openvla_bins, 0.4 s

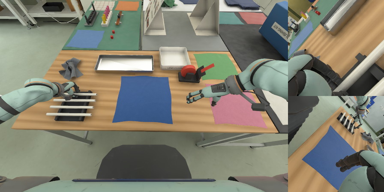R 237 28 446, 0 51 86, -98 -15 9, 81, tips 13 -10 103, 18 89 104, 3 90 105. L -371 -11 594, 0 52 85, -1 85 -52, 9, tips 13 -28 104, 17 -50 105, 3 -51 105. Base. Head 0 52. Camera 1349, 0 -51 -86

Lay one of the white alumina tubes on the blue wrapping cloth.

128 128 128 128 128 128 255 128 128 128 128 128 128 128 128 128 132 121 115 128 128 128 0 128 128 128 128 128 128 128 128 128 128 128 128 128 128
